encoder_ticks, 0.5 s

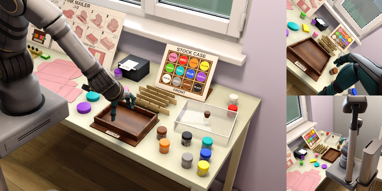R joints 101 18 31 131 51 34 -117, 262 -271 182, 0 0 -100, 100 4 0, 79, tips 13 -7 104, 18 85 105, 3 85 105. Torso joints 583. Base. Camera -404 -874 894, 64 50 -58, 62 -78 2
3194,2247,2400,3533,2631,2440,717,79,13,-7,104,18,85,105,3,85,105,583,0,0,2048

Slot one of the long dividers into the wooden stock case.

2942,2438,2436,3416,2665,2211,824,33,13,18,105,18,61,106,3,62,105,583,0,0,2048
